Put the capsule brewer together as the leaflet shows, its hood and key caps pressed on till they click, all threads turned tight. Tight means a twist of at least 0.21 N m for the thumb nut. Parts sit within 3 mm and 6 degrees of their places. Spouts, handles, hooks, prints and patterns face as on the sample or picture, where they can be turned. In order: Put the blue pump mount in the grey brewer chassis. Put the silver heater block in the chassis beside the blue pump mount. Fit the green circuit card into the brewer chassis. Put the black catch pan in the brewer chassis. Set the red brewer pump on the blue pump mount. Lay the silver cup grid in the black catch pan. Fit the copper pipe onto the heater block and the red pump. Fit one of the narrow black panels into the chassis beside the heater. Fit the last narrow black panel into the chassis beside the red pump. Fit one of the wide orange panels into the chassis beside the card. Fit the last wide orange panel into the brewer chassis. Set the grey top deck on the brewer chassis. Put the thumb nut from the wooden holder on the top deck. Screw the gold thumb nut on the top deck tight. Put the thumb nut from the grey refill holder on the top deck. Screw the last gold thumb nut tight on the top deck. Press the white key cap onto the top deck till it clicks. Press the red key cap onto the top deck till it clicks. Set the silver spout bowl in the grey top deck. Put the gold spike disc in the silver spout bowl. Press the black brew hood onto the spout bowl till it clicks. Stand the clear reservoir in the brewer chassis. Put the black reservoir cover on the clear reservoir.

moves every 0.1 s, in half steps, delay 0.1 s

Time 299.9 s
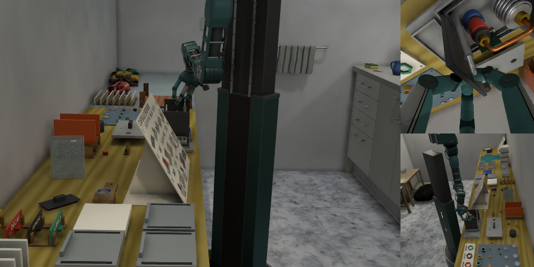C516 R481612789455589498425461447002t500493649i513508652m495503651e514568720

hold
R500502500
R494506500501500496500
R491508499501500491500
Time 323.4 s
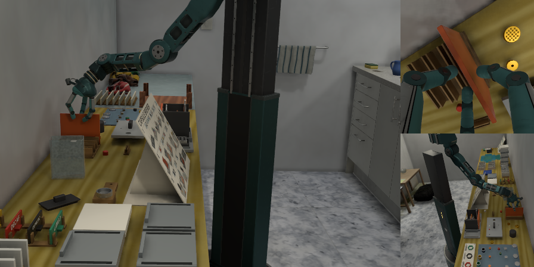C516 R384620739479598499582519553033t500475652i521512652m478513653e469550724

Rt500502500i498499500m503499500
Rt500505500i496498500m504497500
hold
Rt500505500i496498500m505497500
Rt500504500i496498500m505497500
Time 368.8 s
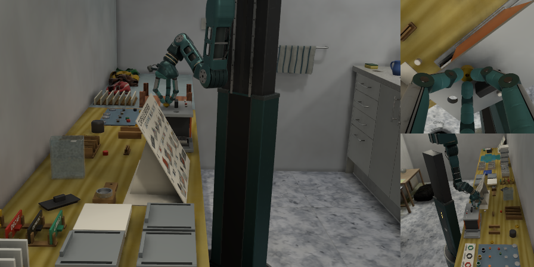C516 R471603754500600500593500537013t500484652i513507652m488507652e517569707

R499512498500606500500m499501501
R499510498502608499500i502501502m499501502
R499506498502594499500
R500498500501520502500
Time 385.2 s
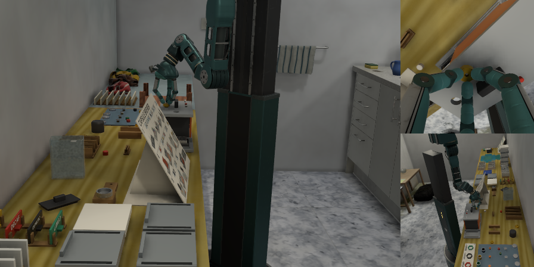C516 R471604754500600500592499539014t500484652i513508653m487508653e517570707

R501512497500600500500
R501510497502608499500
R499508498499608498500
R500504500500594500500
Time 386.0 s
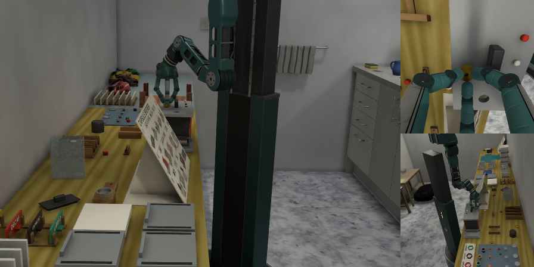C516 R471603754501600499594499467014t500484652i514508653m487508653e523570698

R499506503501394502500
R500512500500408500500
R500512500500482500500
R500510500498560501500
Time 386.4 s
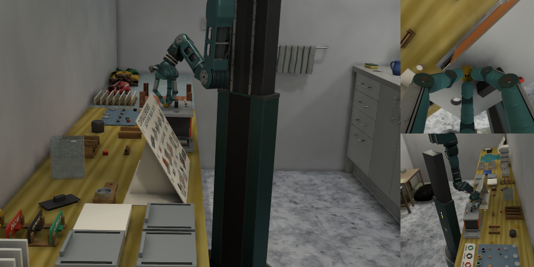C516 R471604754500600501592500539014t500484652i514508653m487508653e517570707

R499512498500600500500
R499510498499608498500
R500508500500610500500
R500504500500602500500
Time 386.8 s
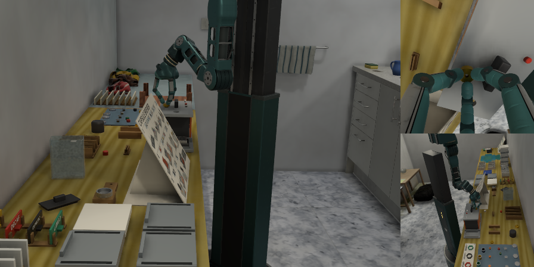C516 R471604754500600500599500484014t500484652i513508652m487508652e522570700

R500504500503564501500
R500504500503526501500t500501500
hold
hold
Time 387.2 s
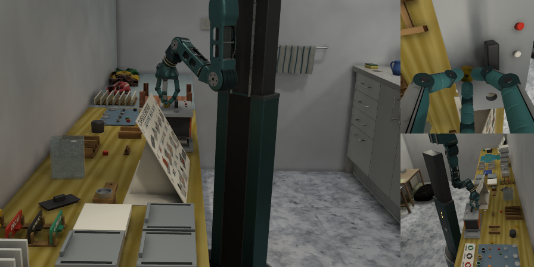C516 R471604754500600500580500440014t500485652i513508652m487508652e525569696

R500498500499458498500
R500492500499414498500
R499490503501398502500
R499496503501394502500
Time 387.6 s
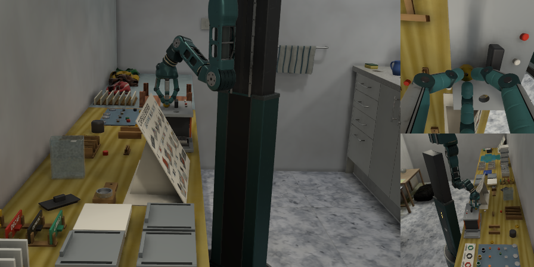C516 R471603754501600499594499466014t500485652i513508653m487508653e523570698

R501506502500394500500t500499500
R499512503500408500500
R498512501499482503500
R500510500498560501500
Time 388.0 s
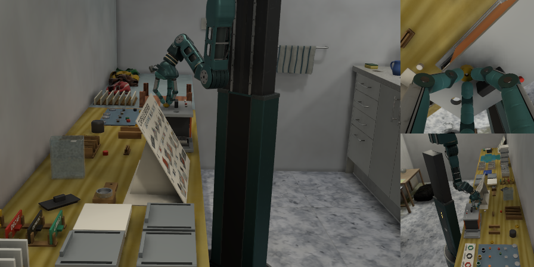C516 R471604754501600500592499539014t500485652i513508653m487508653e517569707

R499512498499600498500
R499510498501608497500
R499508498500610500500
R500502500501594502500t500500501
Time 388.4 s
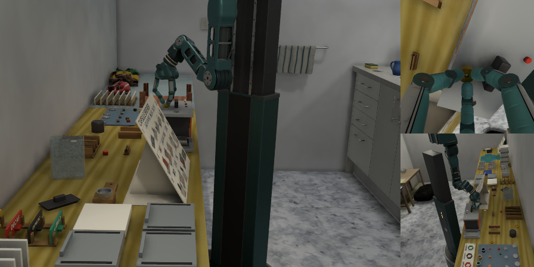C516 R471604754501600500599499483014t500485652i513508652m486508652e521570700

R500496500503522501500
R500490500502444499500
R500492500500404500500
R499496503501394502500
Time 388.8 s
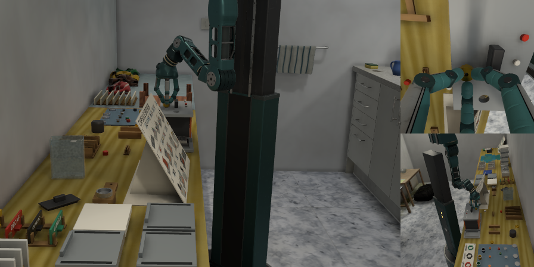C516 R471603754501600499594499466014t500485653i513508653m487508653e523570698

R499506503501394502500
R499512503500410500500
R498512501500480500500
R500510500500560500500
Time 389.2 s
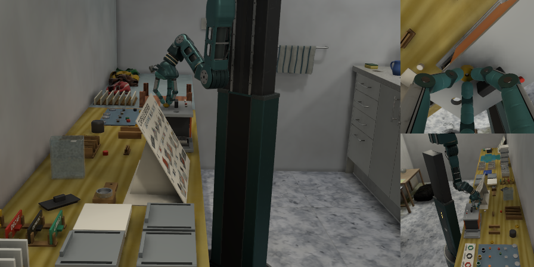C516 R471604754500600500592500539014t500485653i513508653m487508653e517570707

R501512497500600500500t500499500
R501510497500608500500
R502508499499608498500
R500502500500594500500
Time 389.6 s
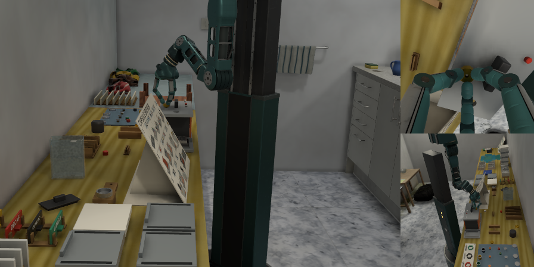C516 R471604754500600500599500483014t500485652i513508652m487508652e522570700

R500496500500522500500
R500490500500444500500
R501492502503404501500
R499496503503394501500
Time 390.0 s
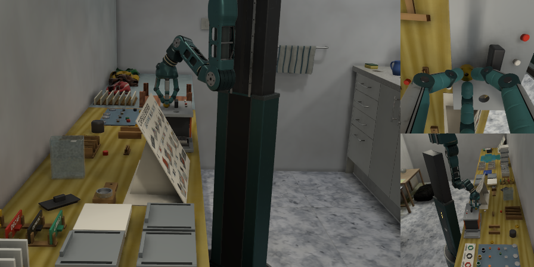C516 R471603754501600499594499466014t500484653i514508653m487508653e523570699

R499506503500394500500
R499512503498408501500
R498512501498482501500
R500510500500562500500
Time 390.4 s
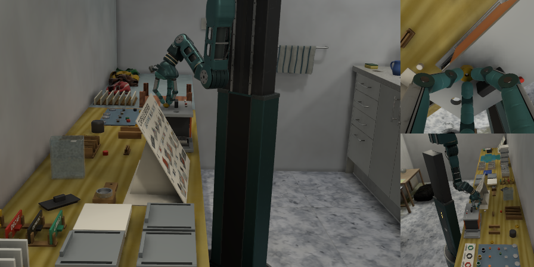C516 R471604754500600500592500540014t500484653i513508653m487508653e517569707

R501510497500600500500
R501510497500608500500
R499508498500608500500
R500502500502594499500t500501500
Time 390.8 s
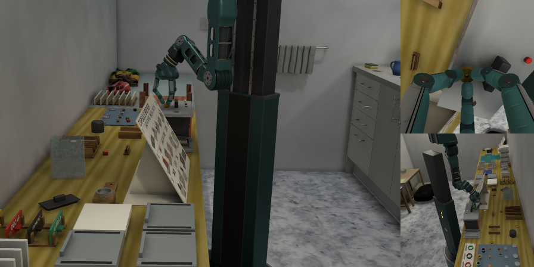C516 R471604754500600499599500483014t500484653i513508652m486508652e522570700

R500496500502522499500
R500490500500444500500
R500490500501404502500
R499496503501394502500
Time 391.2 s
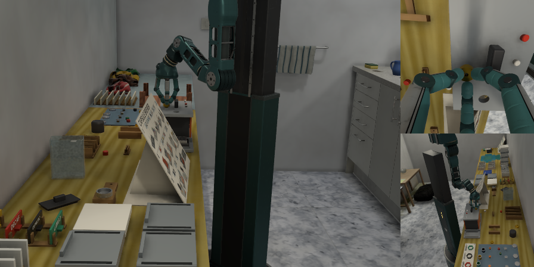C516 R471603754501600499594499466014t500485652i513508653m487508653e523570698

R499506503500394500500t500499500
R499512503500410500500
R498514501500482500500
R500510500500560500500
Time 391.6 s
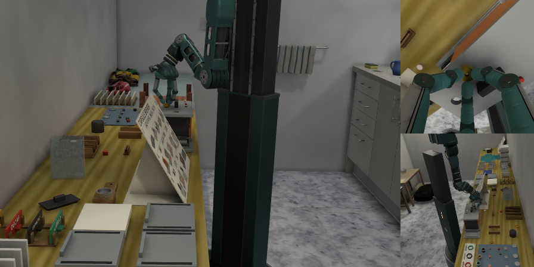C516 R471604754500600500592500539014t500485652i513508653m487508653e517570707

R501510497500600500500
R501510497500608500500
R499508498500610500500
R500502500500594500500
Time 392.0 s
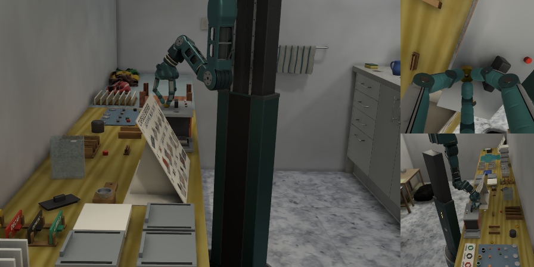C516 R471604754500600500599500483014t500485652i513508652m487508652e522570700

R500496500500522500500
R500490500502444499500
R499490503503404501500
R499496503501394502500
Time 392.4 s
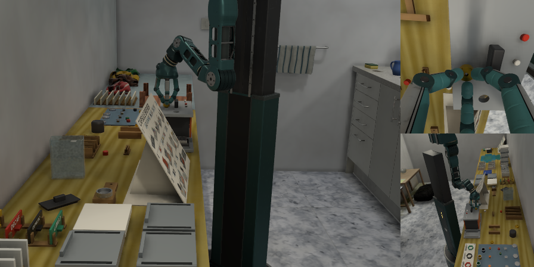C516 R471603754501600499594499466014t500484652i513508653m487508653e523570698

R499506503500394500500
R499514503500408500500
R500514500498482501500
R500510500500560500500
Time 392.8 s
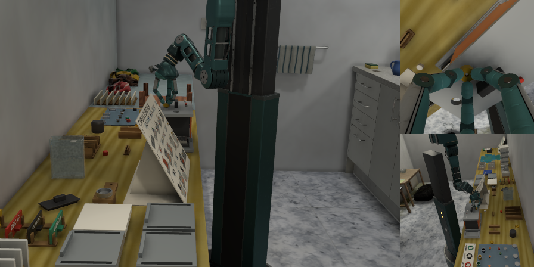C516 R471604754500600500592499539014t500484652i513508653m487508652e517570707

R499510498500600500500
R499510498500608500500
R499506498500610500500
R500504500500602500500
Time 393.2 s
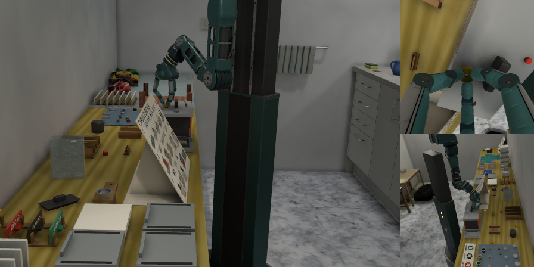C516 R471604754500600500599500483014t500485652i513508652m487508652e522570700

R500502500503564501500
R500502500503526501500t500501500
hold
hold
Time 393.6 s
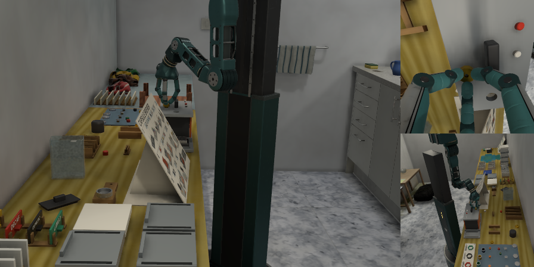C516 R471604754500600500580500440014t500485652i513508652m487508652e525569696

R500496500500458500500
R500490500500414500500
R499490503502396499500
R499496503503394501500
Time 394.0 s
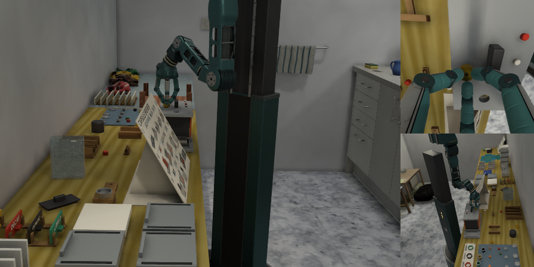C516 R471603754500600499594499466014t500485652i514508653m487508653e523570698

R499506503501394502500t500499500
R499512503498410501500
R500512500498482501500
R500510500500560500500
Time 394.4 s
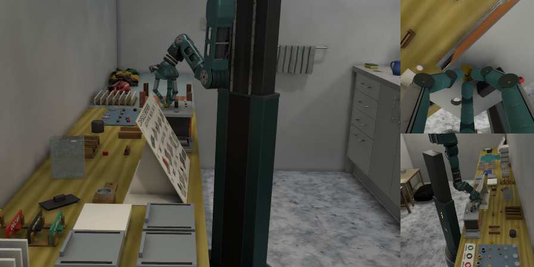C516 R471604754500600500592500539014t500485652i513508653m487508653e517570707

R501510497499600498500
R501510497500608500500
R499506498500608500500
R500502500500594500500t500501500
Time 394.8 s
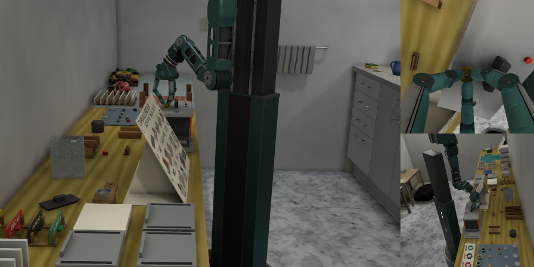C516 R471604754500600500599500483014t500484652i513508652m487508652e522570700

R500496500502522499500
R500490500502444499500
R498490501501404502500
R499496503501396502500
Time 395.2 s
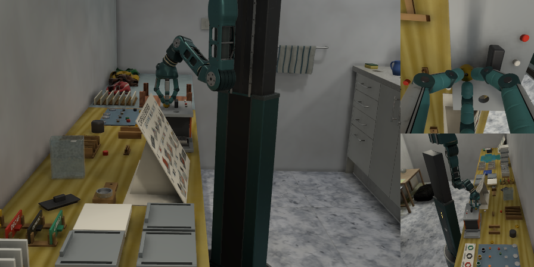C516 R471603754501600499594499467014t500485652i513508653m487508653e523570698

R499506503501394502500
R499512503500408500500t500499500
R500512500500482500500
R500510500500560500500
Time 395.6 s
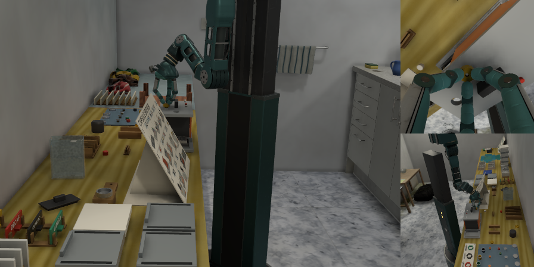C516 R471604754500600500592500539014t500485652i513508653m487508653e517570707

R501510497500600500500
R501510497500608500500
R499506498500608500500t500500501
R500502500500594500500
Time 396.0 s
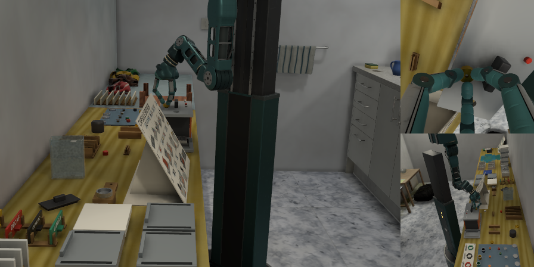C516 R471604754500600500599500483014t500485652i513508652m487508652e522570700

R500496500501522502500
R500490500500444500500
R500490500502404499500
R499496503503396501500
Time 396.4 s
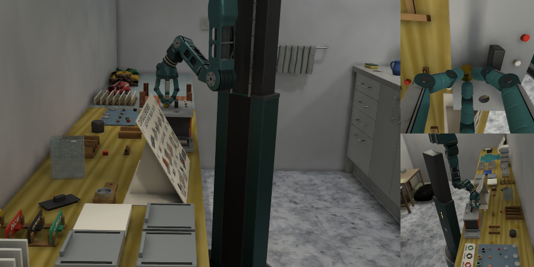C516 R471603754501600499594499467014t500485653i514508653m487508653e523570698

R499506503501394502500
R499512503498408501500
R500514500498482501500
R500510500500560500500
